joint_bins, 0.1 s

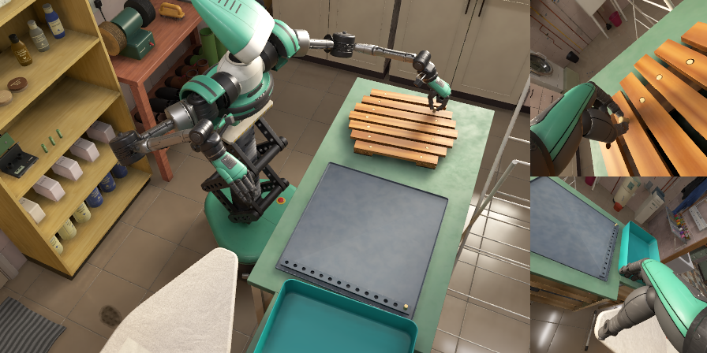R joints 106 110 -67 130 -85 82 -158, 346 -398 271, 0 0 -100, 100 0 0, 96, tips 15 -12 123, 21 106 124, 4 106 125, -12 107 122, -28 104 102. L joints 61 55 -41 62 58 -63 9, 629 497 54, -4 -1 -100, -98 -20 4, 1, tips 16 -35 125, 16 -58 125, 6 -44 70, -10 -41 62, -22 -39 57. Torso joints 263. Base. Camera 1029 -1053 1449, -42 48 -77, 80 60 -6

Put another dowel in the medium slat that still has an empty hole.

128 128 128 128 128 128 128 255 128 128 128 128 128 128 128 128 128 128 128 128 128 128 128 126 129 128 129 128 129 128 0 128 128 128 128 128 128 128 128 128 128 128 128 128 128 128 128 128 128 128
